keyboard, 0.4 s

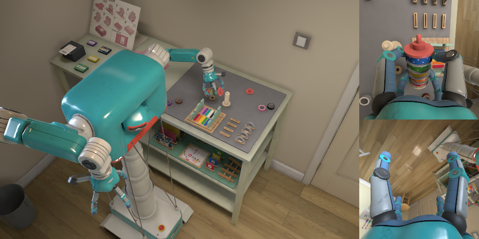R -249 934 513, 0 100 0, 55 0 83, 126, tips 0 -73 123, 72 0 123, 0 72 123, -72 0 123. L 151 1281 1315, 27 90 -34, 14 -38 -91, 51, tips 0 32 122, 33 0 122, 0 -33 122, -33 0 122. Base. Camera 1443, -2 75 66, 100 3 0

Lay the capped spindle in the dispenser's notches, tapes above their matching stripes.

L> a32 f33 s51 i13 j11 x15 index 0 0 -1
